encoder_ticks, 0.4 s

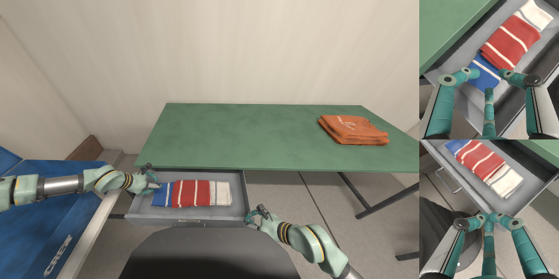R joints -18 41 -18 138 -163 68 -86, 313 -160 830, 47 51 -72, 39 -85 -35, 0, tips 0 -8 148, 8 4 148, -6 4 148. L joints 74 64 -112 110 -125 29 -59, 467 267 835, 37 -42 -83, -38 -88 28, 40, tips 0 28 147, 24 -14 146, -24 -14 146. Torso joints 421. Base. Head 0 42. Camera 108 1 1462, 74 0 -67, 0 -100 0
1840,2515,1848,3618,193,2827,1071,0,0,-8,148,8,4,148,-6,4,148,2891,2780,774,3297,630,2378,1381,40,0,28,147,24,-14,146,-24,-14,146,421,0,0,2048,2049,2526

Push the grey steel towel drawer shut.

1682,2435,1912,3539,236,2582,1041,50,0,26,122,-31,-18,108,33,-19,106,2892,2779,774,3296,632,2379,1379,40,0,29,147,25,-14,146,-24,-14,146,420,0,0,2048,2049,2526
